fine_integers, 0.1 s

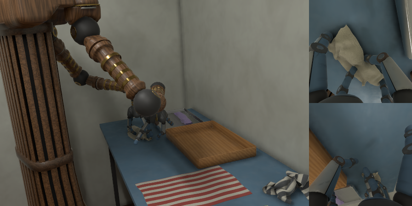R 432 -226 87, 3 24 -97, -13 96 24, 25, tips 0 -22 179, 146 0 157, 0 22 179, -146 0 158. L 513 46 23, 0 0 -100, 100 -10 0, 32, tips 0 24 179, 116 0 177, 0 -28 179, -116 0 177. Base. Camera -579 -1548 725, 59 76 -26, 77 -63 -8
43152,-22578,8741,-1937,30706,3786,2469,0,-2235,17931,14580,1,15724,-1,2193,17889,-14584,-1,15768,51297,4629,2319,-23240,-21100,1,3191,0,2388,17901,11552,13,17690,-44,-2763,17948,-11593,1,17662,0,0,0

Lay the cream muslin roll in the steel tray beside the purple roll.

43135,-22567,8759,-1936,30704,3788,2522,0,-2233,17934,14559,1,15733,-2,2263,17954,-14621,-1,15791,51296,4643,2952,-23244,-21101,-5,1699,0,1508,17456,11589,13,17734,20,-1254,17274,-11571,1,17670,0,21,-2
